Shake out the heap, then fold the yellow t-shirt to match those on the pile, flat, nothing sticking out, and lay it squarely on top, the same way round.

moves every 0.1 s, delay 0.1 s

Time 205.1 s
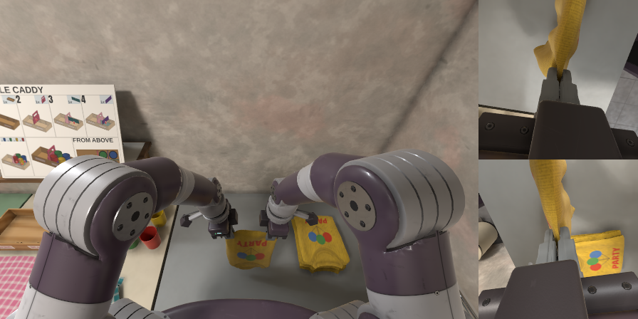C544 R522659324493600502501498600007e538548281 L492659324523597502501502400006e460551281

R516493486499500497500 L516493487
R517494487499500497500 L518494487499500498500
R518495487498500498500 L519495487498500498500
R519495488499500498500 L519495488
R515497490499500498500 L516496490499501498500
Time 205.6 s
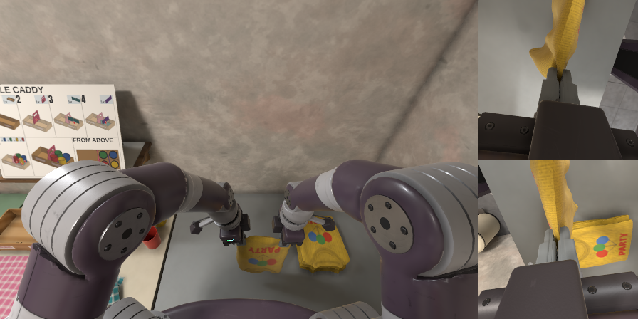C544 R531656318496600501501499600007e541546275 L501656319525597501500500400006e462550278

R511499492499500498500 L511498492
R506499496 L505499496
hold
hold
hold
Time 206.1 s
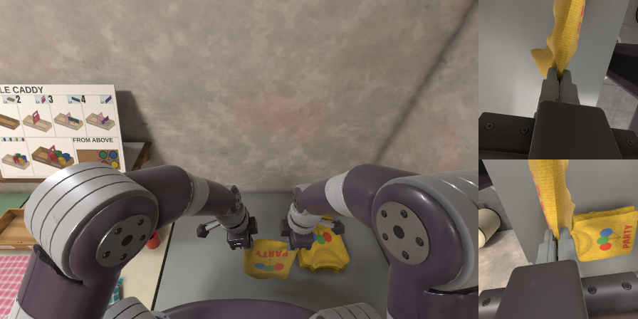C544 R535656316498600500501500600007e543545272 L505655316527596500500500400006e463549277

hold
hold
hold
L500499499
hold
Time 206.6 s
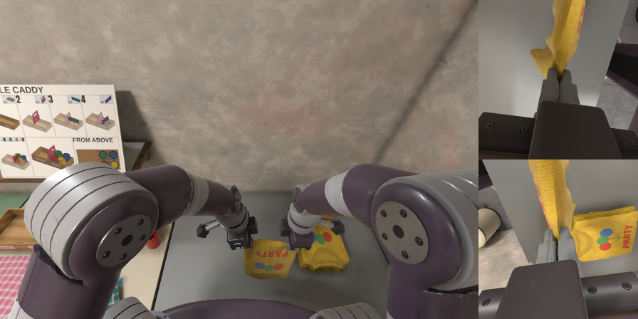C544 R535656316498600500501500600007e543545272 L505655316527596500500500400006e463549277

B500498500
B497491500
B494478500
B490463501
B488451501
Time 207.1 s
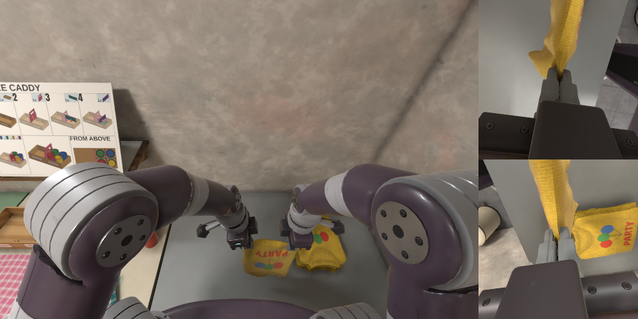C544 R536655316499600500501500600007e546545272 L506655316527596500500500400006e466549276

B485443501
B485441501
B485441501
B486446501
L497500500 B488453501
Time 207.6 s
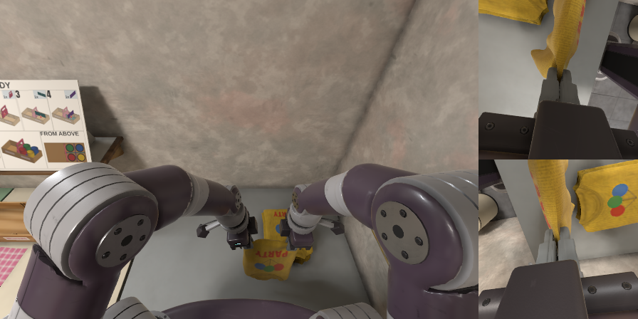C544 R534656316498600500501500600007e542545272 L504655316526596500500500400006e462549277

B491465501
B494478501
hold
hold
hold
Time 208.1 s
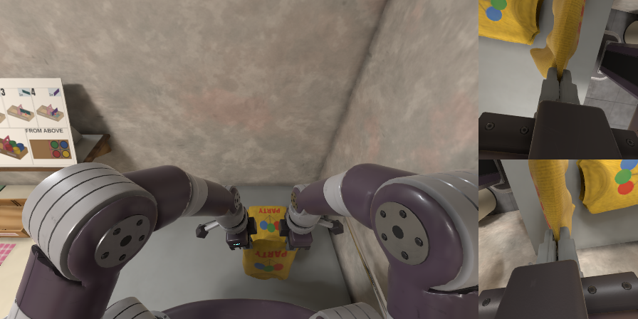C544 R534655316498600500501500600007e541545273 L504656316526596500500500400006e461549277

hold
hold
hold
hold
hold
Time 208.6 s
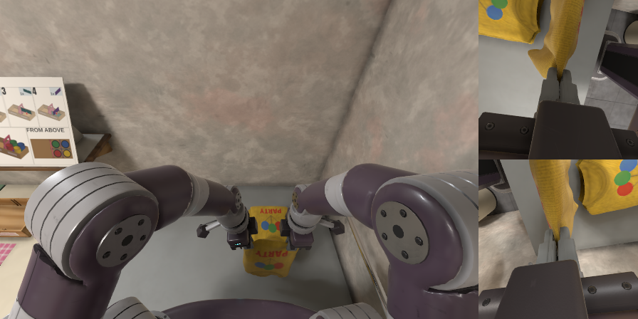C544 R535656316498600500501500600007e542545272 L505656316526596500500500400006e462549277

hold
hold
hold
hold
hold
